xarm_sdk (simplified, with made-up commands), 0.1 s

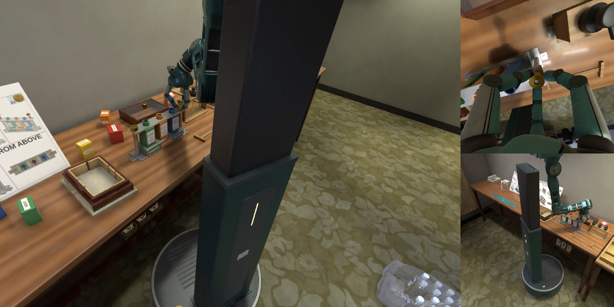R 409 -53 138, 3 -1 -100, -44 -90 -1, 27, tips 0 -23 152, 19 11 152, -17 10 151. Base. Camera -463 367 634, 61 -51 -61, -57 -82 12
arm.set_servo_cartesian([408.9, -53.2, 137.6, -179.5, -1.7, -25.9])
arm.set_gripper_position(153)
arm.move_thumb(0.0, -23.4, 151.5)
arm.move_index(18.8, 10.8, 151.8)
arm.move_middle(-17.1, 9.9, 151.4)
base.move(0.0, 0.0, 0.0)

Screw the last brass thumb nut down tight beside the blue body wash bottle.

arm.set_servo_cartesian([409.1, -52.2, 137.5, -179.6, -1.2, -16.9])
arm.set_gripper_position(160)
arm.move_thumb(0.0, -21.2, 152.3)
arm.move_index(20.5, 11.7, 152.5)
arm.move_middle(-19.2, 10.9, 152.5)
base.move(0.1, 0.0, 0.0)
